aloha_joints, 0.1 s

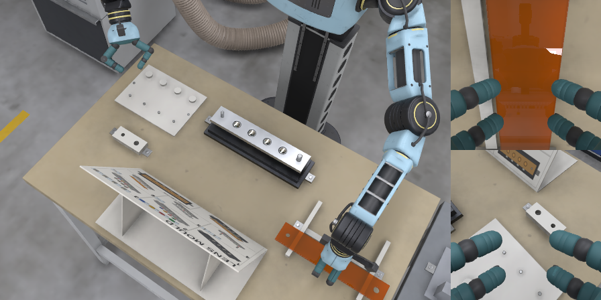R joints -1 49 9 114 81 -72 54, 491 -277 173, 48 57 -67, 77 -64 0, 37, tips 19 -26 111, 19 26 111, -19 26 111, -19 -26 111. L joints 54 41 -50 49 -119 83 3, 564 427 21, 1 0 -100, 100 5 1, 40, tips 19 28 114, 19 -28 114, -19 -28 114, -19 28 114. Torso joints 776. Base. Camera 992 407 1201, -39 -29 -87, -60 80 1
[0.951, 0.724, -0.873, 0.853, -2.075, 1.448, 0.048, 0.36, 0.019, 0.028, 0.114, 0.019, -0.028, 0.114, -0.019, -0.028, 0.114, -0.019, 0.028, 0.114, -0.017, 0.847, 0.164, 1.989, 1.415, -1.257, 0.936, 0.33, 0.019, -0.026, 0.111, 0.019, 0.026, 0.111, -0.019, 0.026, 0.111, -0.019, -0.026, 0.111, 0.776, 0.000, 0.000, 0.000]

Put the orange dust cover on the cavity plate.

[0.930, 0.783, -0.863, 1.019, -2.059, 1.512, 0.140, 0.23, 0.019, 0.018, 0.109, 0.019, -0.013, 0.107, -0.019, -0.012, 0.107, -0.019, 0.014, 0.108, -0.021, 0.846, 0.167, 1.991, 1.415, -1.256, 0.936, 0.33, 0.019, -0.027, 0.111, 0.019, 0.026, 0.110, -0.019, 0.027, 0.111, -0.019, -0.026, 0.110, 0.777, 0.000, 0.000, 0.000]
